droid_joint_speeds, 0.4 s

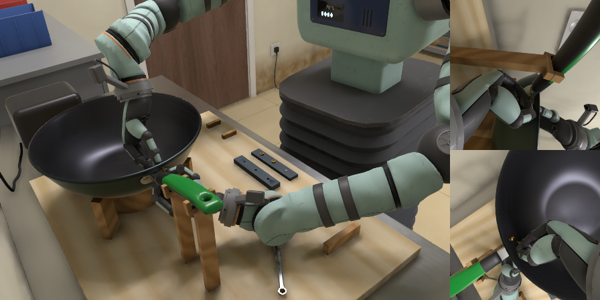R joints 72 36 -56 75 107 -82 154, 580 -17 1017, 2 89 -46, 24 -46 -86, 0, tips 9 38 102, 18 44 104, 3 48 104. L joints 50 28 -67 66 -117 -42 -22, 580 -3 1004, 12 -74 66, -85 26 45, 0, tips 15 -29 90, 16 -45 91, 5 -37 57. Torso joints 301. Base. Camera 831 484 1397, -52 -65 -56, -75 66 -7

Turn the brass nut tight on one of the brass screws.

[0.00, 0.00, 0.00, 0.00, 0.00, 0.00, 0.00, 1.00, 0.000, 0.000, 0.000, 0.000, 0.000, 0.000, 0.000, 0.000, 0.000, 0.00, 0.01, 0.00, 0.01, 0.00, -0.01, -0.01, 1.00, 0.002, -0.009, -0.003, 0.002, 0.006, -0.003, 0.000, -0.001, -0.006, 0.000, 0.000, 0.000, 0.000]
